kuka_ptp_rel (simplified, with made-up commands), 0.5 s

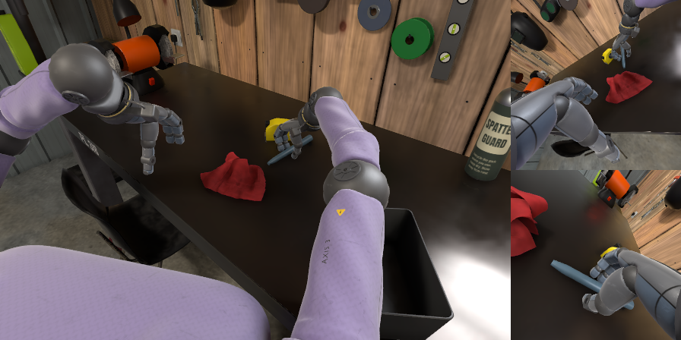R joints 117 11 -114 31 136 -56 -36, 771 -141 915, 3 3 -100, 68 73 4, 32, tips 17 19 105, 26 66 106, 7 66 106. L joints 122 17 -62 110 78 -116 85, 475 49 1080, 0 0 -100, -100 0 0, 83, tips 17 11 104, 26 -92 107, 7 -92 107. Torso joints 178. Camera 59 -247 1382, 77 22 -59, 25 -97 -4

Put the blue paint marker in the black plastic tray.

R: PTP_REL {A1 0.06, A2 0.13, A3 -0.02, A4 0.24, A5 -0.03, A6 0.09, A7 0.08}
R: GRIP(50.8)
R: SET_thumb({thumb_x -2.7, thumb_y -31.7, thumb_z 3.1})
R: SET_index({index_x 0.0, index_y 14.0, index_z 4.0})
R: SET_middle({middle_x 0.0, middle_y 4.8, middle_z 0.5})
